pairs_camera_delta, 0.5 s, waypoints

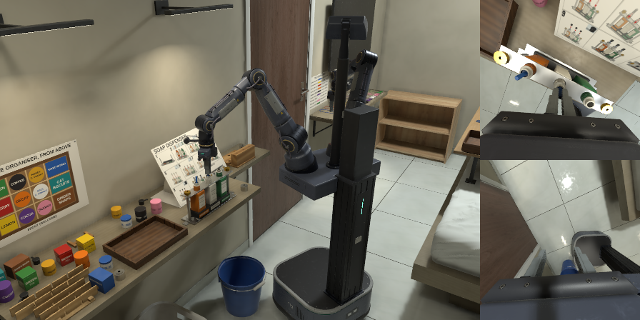R 597 -306 2550, 2 91 41, 59 32 -74, 55. L -143 50 1823, 2 91 41, 22 -40 89, 6. Base. Camera 982, -2 -91 -41

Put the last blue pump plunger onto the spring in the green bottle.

R: position x=+0 y=+0 z=+0 | L: position x=+0 y=-11 z=-5 rotation rx=+0.0 ry=+0.0 rz=+0.1 grip=+13 | base forward=+0 left=+0 turn_left=+0.0
